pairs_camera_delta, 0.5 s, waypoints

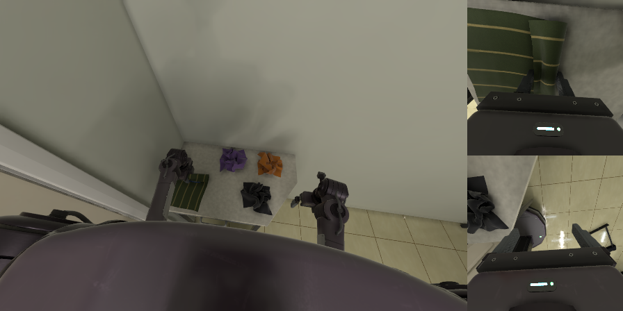R 319 226 679, 0 54 84, 99 13 -8, 110. L -245 117 853, 0 54 84, 17 -83 53, 46. Base. Head 9 57. Camera 1598, 0 -54 -84

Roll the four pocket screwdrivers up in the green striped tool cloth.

R: position x=+0 y=+0 z=+0 rotation rx=+0.1 ry=+0.0 rz=+0.0 | L: position x=+1 y=-3 z=+1 rotation rx=-0.1 ry=+0.0 rz=+0.0 grip=-14 | base forward=+0 left=+0 turn_left=+0.0
